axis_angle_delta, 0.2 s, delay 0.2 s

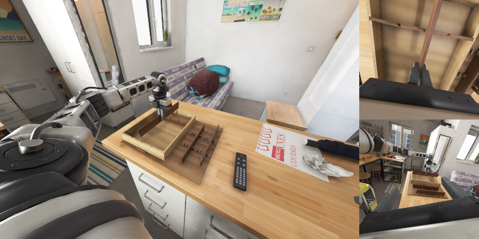R 417 -98 284, -12 99 -7, 90 14 42, 110. L 461 507 101, 0 0 -100, 17 -99 0, 5. Base. Camera 106 59 472, 62 55 -56, 67 -75 0

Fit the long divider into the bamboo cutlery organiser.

right position: 0.0 0.0 0.0
left position: 0.0 0.2 -1.6; rotation: 0.08 0.06 1.00 2.6; gripper: 0.0
base: 0.0 0.0 0.0
